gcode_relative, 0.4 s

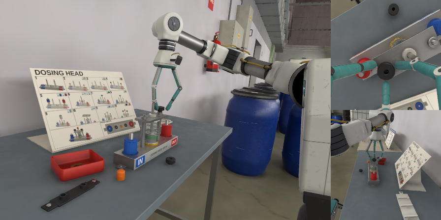R 527 -108 163, 0 5 -100, 83 55 3, 38, tips 0 -26 200, 20 13 199, -22 13 199. Base. Camera 113 584 308, 48 -85 -19, -86 -51 9

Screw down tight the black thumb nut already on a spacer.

G91 G1 X-0.4 Y0.0 Z0.6 A0.2 B0.1 C0.2 S39.1
M100 (index) 1.5 0.8 -0.4
